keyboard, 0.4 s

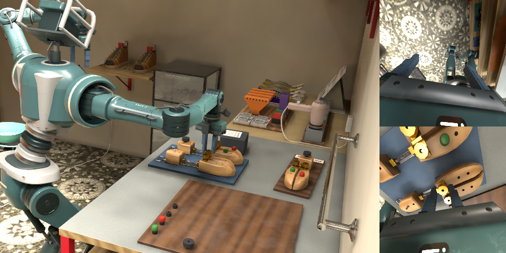R 121 635 1599, 0 100 0, 84 0 -55, 30. L -473 412 2006, 0 100 0, 70 0 -72, 110. Base. Camera 728, 2 32 95, 100 -7 0

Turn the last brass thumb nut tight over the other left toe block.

R> r2 w1 q45
